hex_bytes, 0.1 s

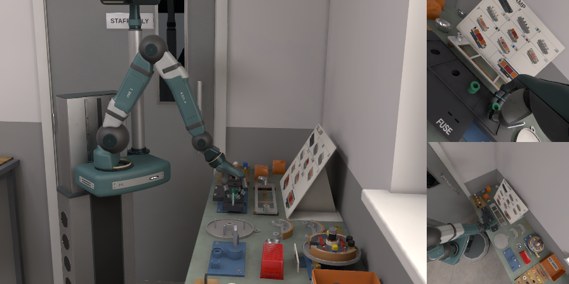R 80 592 1653, 1 100 -1, 100 -1 -1, 14, tips 16 31 124, 24 59 126, 6 60 125. Base. Camera 627, 0 23 97, 100 -1 0

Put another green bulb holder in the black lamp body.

800800800800800800FFF8007C0818806818808801826817800800800
